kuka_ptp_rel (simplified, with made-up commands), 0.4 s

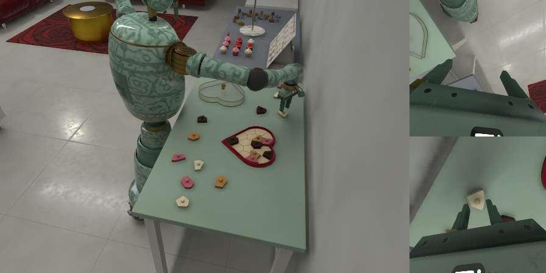R joints 85 59 -94 69 -117 91 70, 517 -473 922, -1 0 -100, -100 -6 1, 38. L joints 169 60 -137 123 164 -113 86, 334 300 1220, 0 0 -100, 0 100 0, 110. Torso joints 358. Base. Camera -582 -1202 1842, 46 58 -67, 79 -61 1

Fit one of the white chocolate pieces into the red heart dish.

R: PTP_REL {A1 -2.56, A2 -0.93, A3 0.43, A4 -1.18, A5 0.26, A6 -3.10, A7 1.22}
L: PTP_REL {A1 0.07, A2 0.06, A3 -0.03, A4 0.05, A5 0.02, A6 -0.04, A7 0.03}
